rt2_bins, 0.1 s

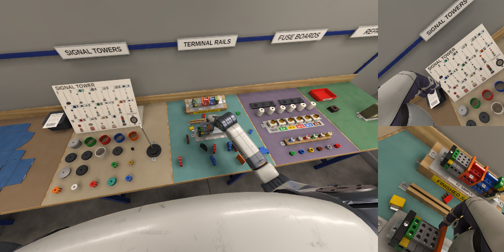R 539 -196 64, 0 7 -100, 100 0 0, 30, tips 15 16 124, 15 76 125, 6 45 62, -10 43 56, -22 42 51. L 378 506 522, 0 0 -100, -100 0 0, 96, tips 15 12 123, 21 -106 124, 4 -106 125, -13 -107 122, -28 -104 102. Base. Head -9 54. Camera 122 -11 702, 58 -9 -81, -15 -99 0

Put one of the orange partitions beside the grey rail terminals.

0 128 128 128 128 128 128 167 128 126 128 128 130 128 128 128 128 128 128 128 128 128 128 128 128 128 128 128 128 0 128 128 128 128 128 128 128 128 128 128 128 128 128 128 128 128 128 128 128 128
